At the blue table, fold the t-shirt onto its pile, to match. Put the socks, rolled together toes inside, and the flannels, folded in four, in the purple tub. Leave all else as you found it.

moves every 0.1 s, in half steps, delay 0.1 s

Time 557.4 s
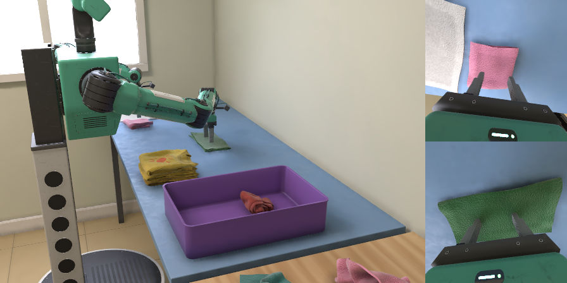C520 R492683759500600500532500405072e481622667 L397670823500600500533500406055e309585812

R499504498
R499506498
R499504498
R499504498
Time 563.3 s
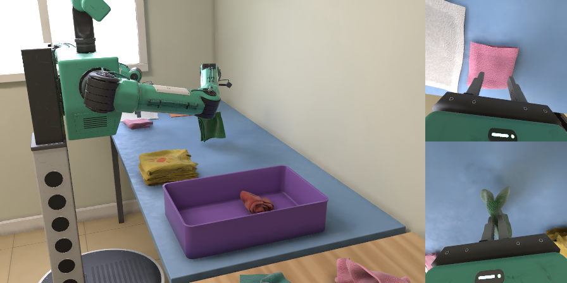C520 R495653752500600500533500406010e490610660 L397670823500600500533500406055e309585812

hold
hold
hold
R499500498
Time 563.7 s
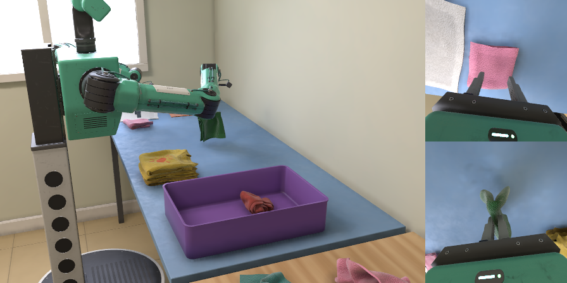C520 R495653752500600500533500406010e490610660 L397670823500600500533500406055e309585812

hold
hold
hold
hold
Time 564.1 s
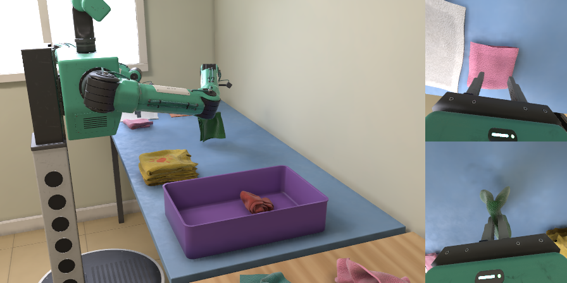C520 R495653752500600500533500406010e490611660 L397670823500600500533500406055e309585812

hold
hold
hold
hold
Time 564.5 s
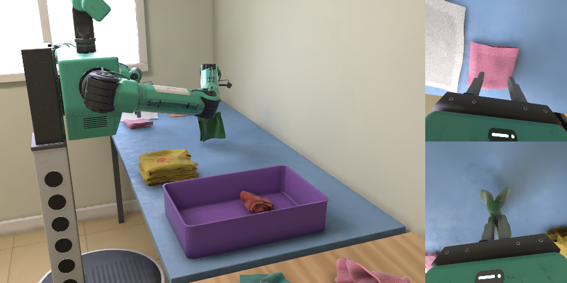C520 R495653752500600500533500406010e490611660 L397670823500600500533500406055e309585812

hold
hold
hold
R499498496
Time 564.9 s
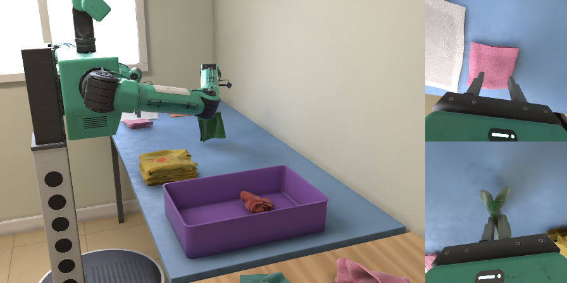C520 R495653752500600500533500406010e490611660 L397670823500600500533500406055e309585812

hold
hold
hold
hold
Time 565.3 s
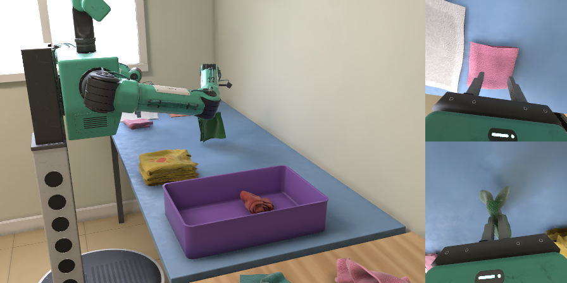C520 R495653752500600500533500406010e490611660 L397670823500600500533500406055e309585812

hold
hold
hold
hold
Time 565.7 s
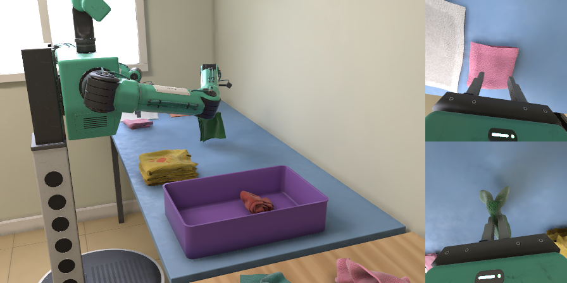C520 R495653752500600500533500406010e490611660 L397670823500600500533500406055e309585812

hold
hold
hold
R504486484500504500500
R509476471500506500500
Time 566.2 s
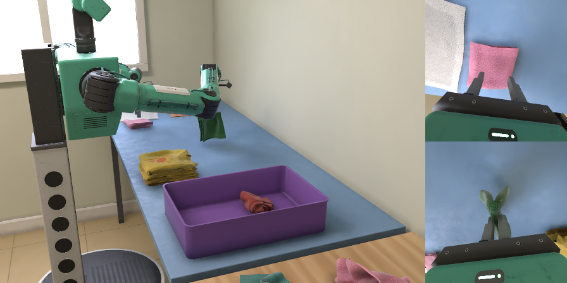C520 R495652751500600500532500405010e491611659 L397671823500600500533500406055e309585812

R513470464500506500500
R514468460500508500500
R514466458500508500500
R515466456500508500500e523474464
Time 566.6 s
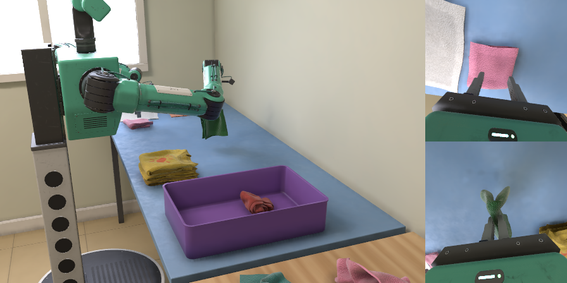C520 R498646743500600500527500404009e495609652 L397670823500600500533500406055e309585812

R515466454500510500500e526460459
R518464451500510500500e523468456
R519466447500510500500e523462454
R519468445500510500500e522462452
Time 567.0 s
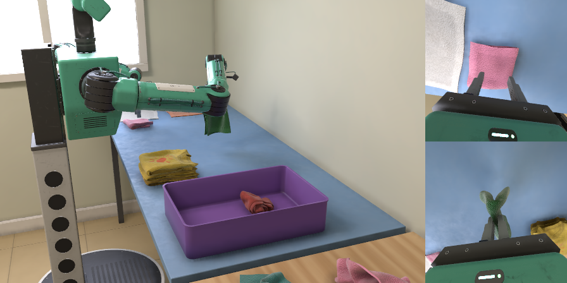C520 R502639732501600500520500402009e501601641 L397671823500600500533500406055e309585812

R520468443500510500500e518474451
R520470441500512502500e516470448
R523474438500514500500e516466442
R524478434500514500500e513476437
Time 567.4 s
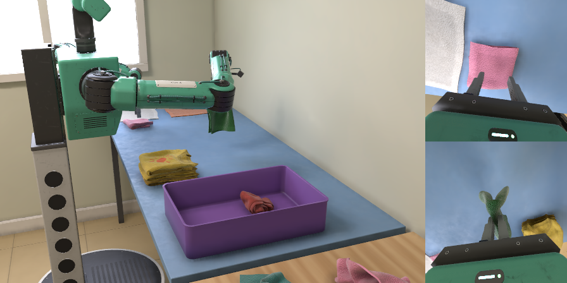C520 R507633720501600500512500401009e505594629 L397671823500600500533500406055e309585812

R523482429500516500500e509492436
R526482426500518500500e507494436
R526482424500518502500
R527482422500520502500e503482429
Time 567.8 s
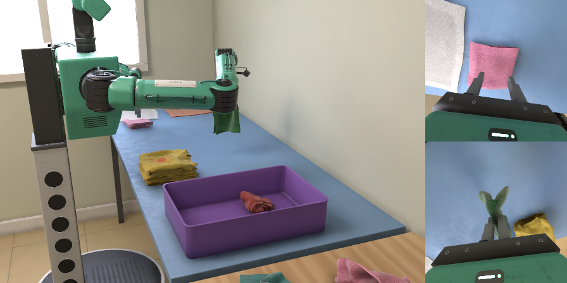C520 R513629704500600501500501400009e507593614 L397671823500600500533500406055e309585812

R529482421500520500500e501464428
R530482417500520500500e497472427
R529482412500520500500
R531484413498520500500
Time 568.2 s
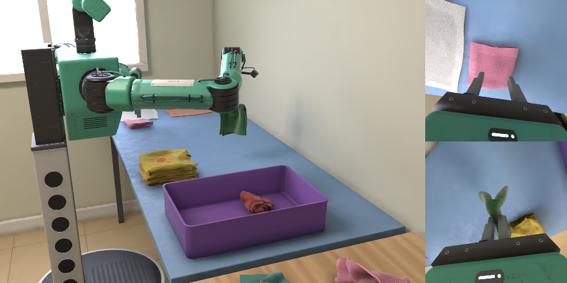C520 R519626687500600501485501401009e506587596 L397670823500600500533500406055e309585812

R532486411498520500500
R532486411500520500500
R532488409500522500500
R533490407500522500500
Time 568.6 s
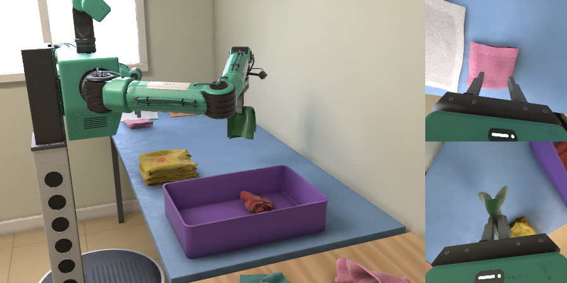C520 R527623668500600500470500404009e502587580 L397670823500600500533500406055e309585812

R533492407500522500500e476492430
R533492407500522500500
R533492407500522500500
R535496407500520500500
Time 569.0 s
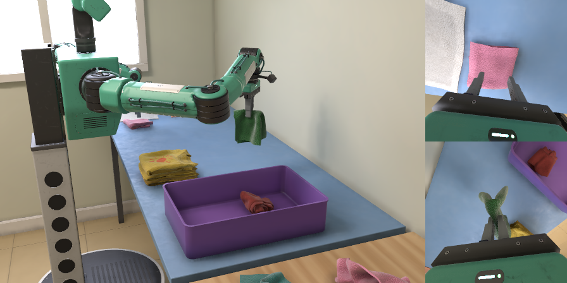C520 R534622648500600501456501410009e496587565 L397670823500600500533500406055e309585812

R535498407498522500500
R533498407498524500500
R533498407500524498500
R535500407502524499500e468496451
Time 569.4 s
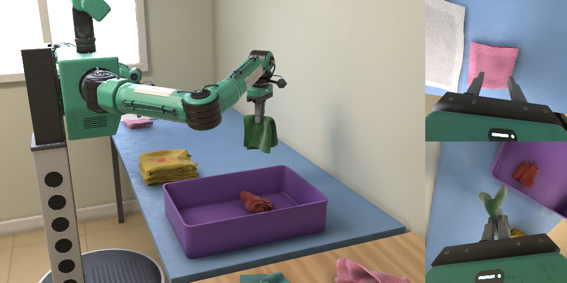C520 R542622628501600500441501419009e489587554 L397670823500600500533500406055e309585812

R535500406502524499500
R535498406500524498500
R535502407500524498500
R534502409500524498500
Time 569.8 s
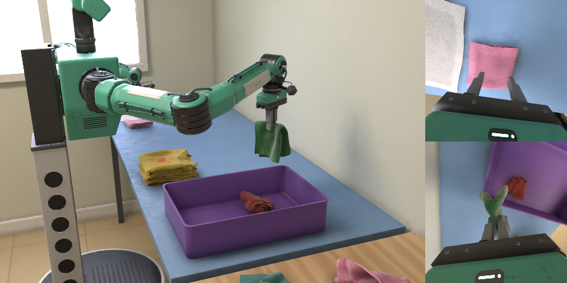C520 R550622607502600502428502431009e482587545 L397670823500600500533500406055e309585812

R533502413500524498500
R532500417501524496500
R530502425501522496500e486494482
R527504428500522498500
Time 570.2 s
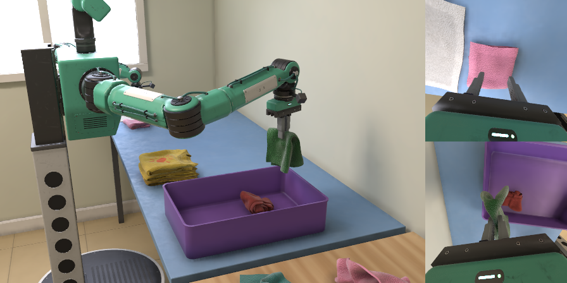C520 R557623589504600502417504444009e478587540 L397670822500600500533500406055e310585812

R526502434500522498500
R525504440500520498500
R521506445500518498500
R520512451500518498500
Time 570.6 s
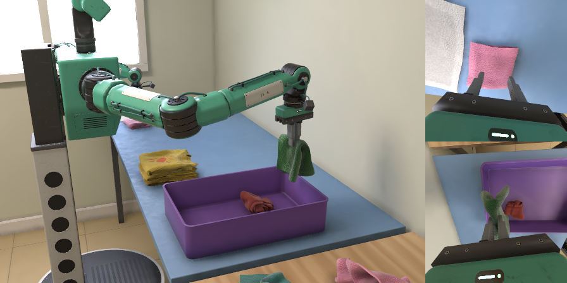C520 R563624576505600502410505457009e477587539 L397670822500600500533500406055e310585812

R519526453501514496500
R520544460501512496500
R516556467501510496500
R513558479501510496500
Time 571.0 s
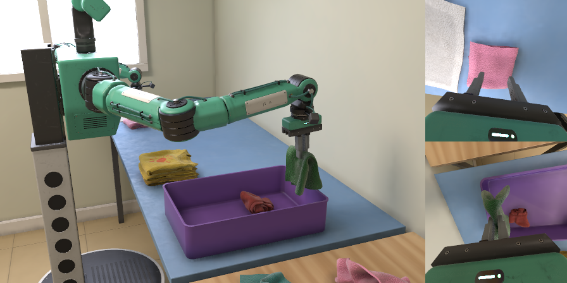C520 R567633567507600503407508465009e476590538 L397670822500600500533500406055e310585812

R507554489
R502548499
R500546502
R500544502
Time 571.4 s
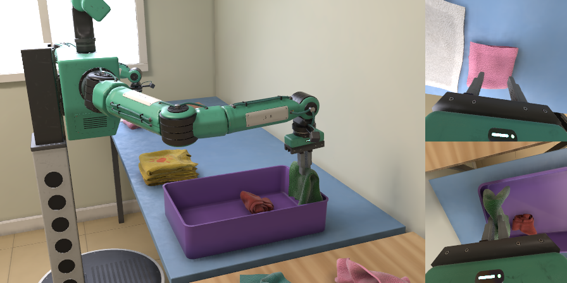C520 R569645566508600503406509467009e476593538 L397670822500600500533500406055e310585812

R498544500
R498538500
R498522500
hold
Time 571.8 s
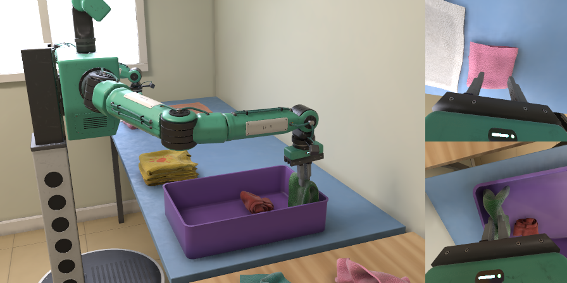C520 R569653566508600503406509467009e475596538 L397670822500600500533500406055e310585812

R498498500
hold
hold
hold
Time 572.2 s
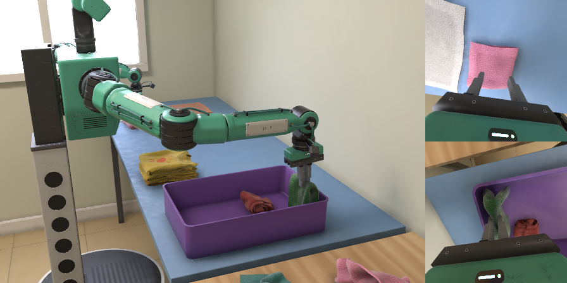C520 R569653566508600503406509467009e476596538 L397670822500600500533500406055e310585812

R498498501
hold
R498498501
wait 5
R496504499503502497500
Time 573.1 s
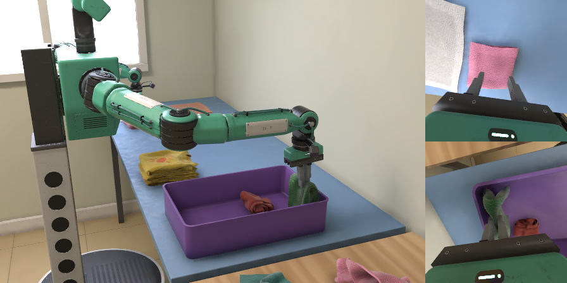C520 R569653566508600503406509467009e476596538 L397670822500600500533500406055e310585812

R494514499504504493500
R492518498505502489500
R489516495505502487500
R481514493505502487500
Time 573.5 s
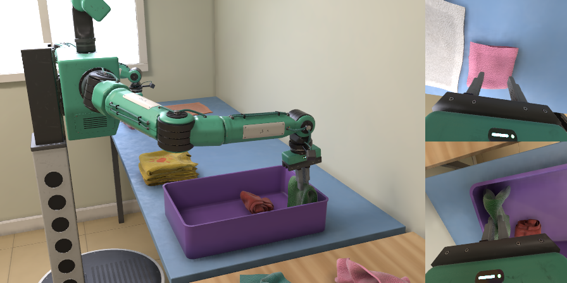C520 R568656566514599505406515468009e471596535 L397670822500600500533500406055e310585812

R474514490506500485500
R468514488506500485500
R464514487506500483500
R464516487506500483500
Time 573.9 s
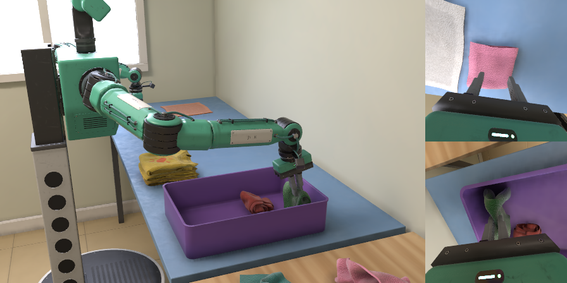C520 R562660564524597509408526469009e461595527 L397670822500600500533500406055e310585812

R464520487506500483500
R468522488507502481500
R470524489507502481500
R470526489507500481500
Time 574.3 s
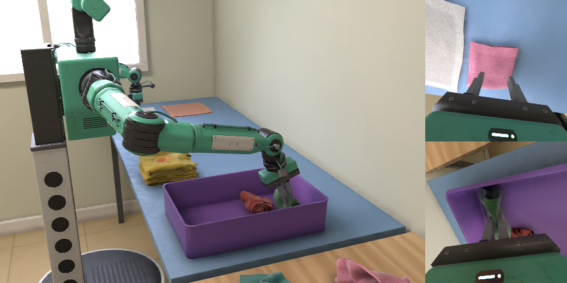C520 R555665562537592512413539471009e450591521 L397670822500600500533500406055e310585812

R470526489507500481500
R470524489506500483500
R471522491506500483500
R471522491506500485500
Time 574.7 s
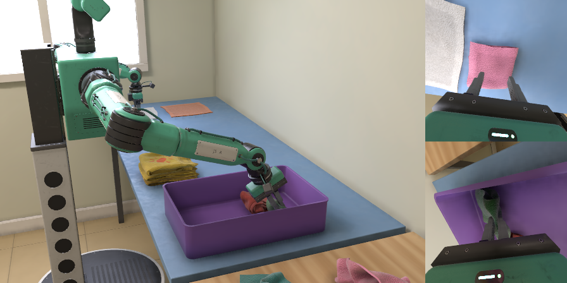C520 R548670560548586516418551473009e443587517 L397670822500600500533500406055e310585812

R473522492506500485500
R475520492505500487500
R479516493503498486500
R481514493503500488500
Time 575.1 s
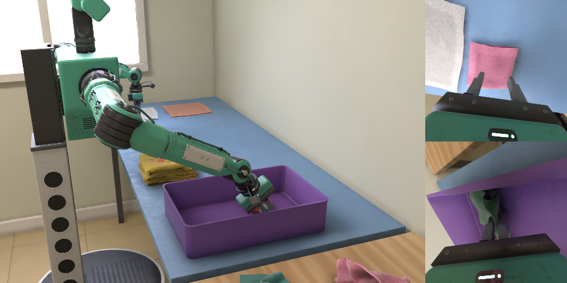C520 R543675558557580520424560475009e438584516 L397670822500600500533500406055e310585812

R485512494502500490500
R491508496
hold
R498498500
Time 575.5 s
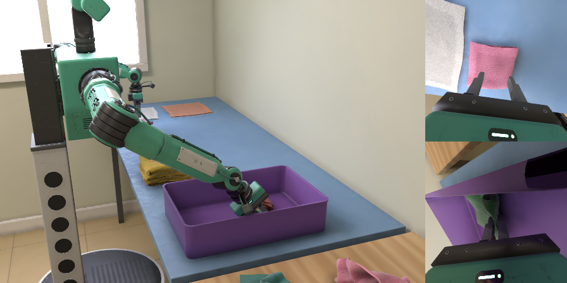C520 R540678557561577521427564475009e437584515 L397670822500600500533500406055e310585812

hold
R498496500500500498510
hold
R500494500500500500518
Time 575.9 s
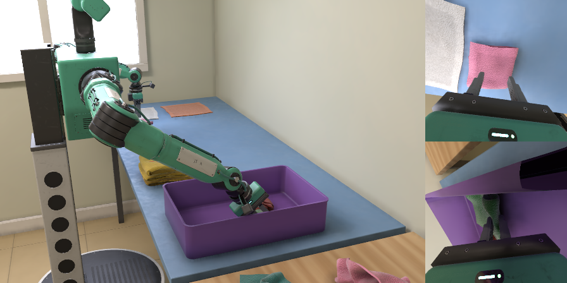C520 R540678557561576521428565475019e437583515 L397670822500600500533500406055e310585812

R500494500
R498494500
R498494500
R496492499
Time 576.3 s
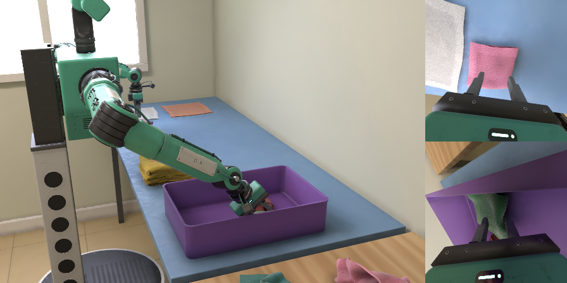C520 R540677557561577521428564475037e437583515 L397670822500600500533500406055e310585812

R489492495498500508500
R478490491495500513500
R471486491494500517500
R469478491496500518500
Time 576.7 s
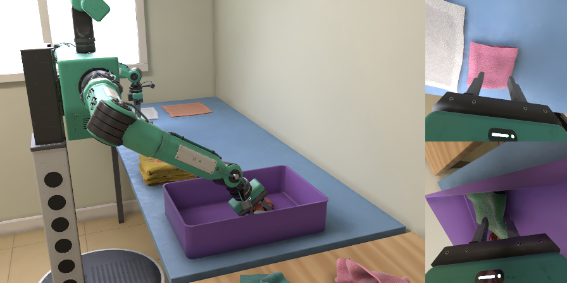C520 R537675556556581519423559474037e435581515 L397670822500600500533500406055e310585812

R471470491496500518500
R471464491494500517500e481492495
R471458491494500517500e479494495
R473456492494500517500
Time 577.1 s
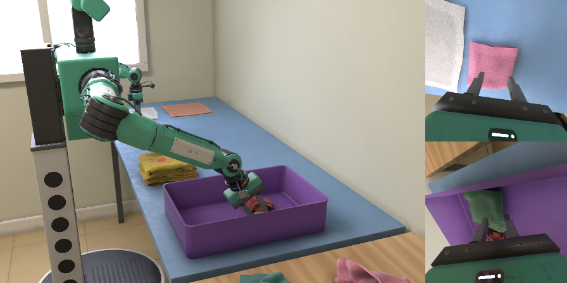C520 R531669554545588515416547472037e430579514 L397670822500600500533500406055e310585812

R483470494
R492490498499500504500
hold
hold
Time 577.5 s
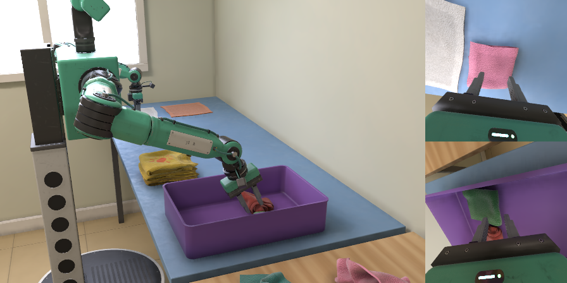C520 R528664553539591513413541471037e429578513 L397670823500600500533500406055e310584812

hold
hold
R498482500498494501500
R498466500495488503500 L498500501
R498458501493484504500
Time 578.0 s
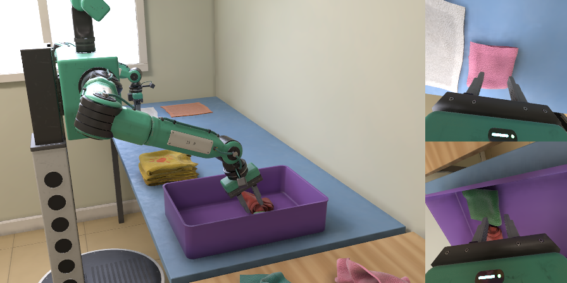C520 R529661553538592513414540468037e428577513 L397670822500600500533500406055e310584812

R496456501492484506500 L498502501
R496454501492482506500
R498454501490480506500 L500500502
R497456503490480506500 L500500502
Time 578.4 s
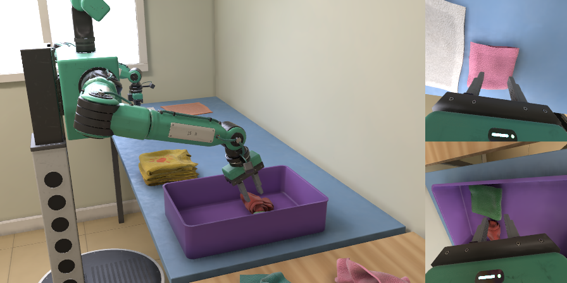C520 R528652553532594512418534454037e428577513 L397671823500600500533500406055e310584812

R497460505490480506503 L498502501
R497468505490478506500 L498502501
R496474507490476506500
R495480511491474504500 L500502502
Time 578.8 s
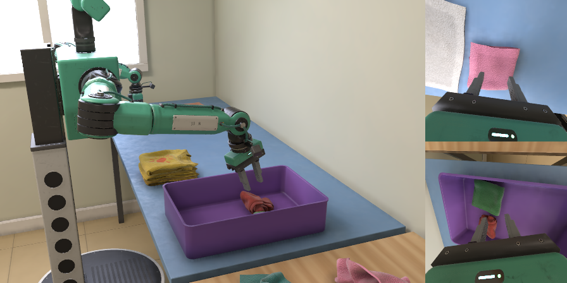C520 R528644554526596509425526439040e430578514 L397671823500600500533500406055e310584812

R494484515492472500500
R493484519492470498500 L498502501
R492484525494468499500 L498502501
R492486533494468501500 L498502501
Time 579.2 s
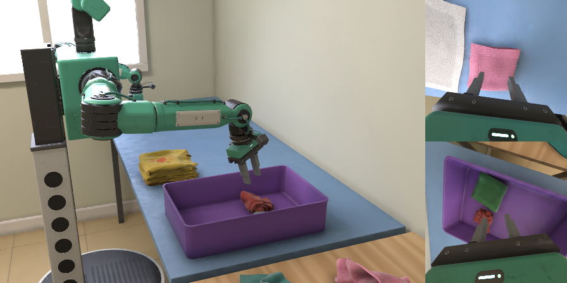C520 R527641558523597509440521423040e431579514 L397672824500600500533500406055e311584813

R493486539492468500500 L498502501
R489488545492468500500 L500502502
R488488549492466498503 L500502502
R489488555492464498500 L498502501
